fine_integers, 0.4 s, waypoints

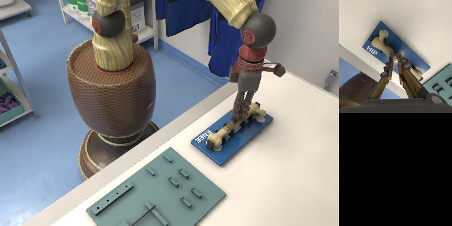R 634 -163 78, 0 0 -100, 43 -90 0, 13. Base. Camera 757 -825 730, -34 61 -72, 88 48 0
63373,-16334,7794,30618,6975,-5,1333,0,0,0

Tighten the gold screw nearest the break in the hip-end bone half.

63383,-16382,7706,30614,6984,0,35,-20,3,0
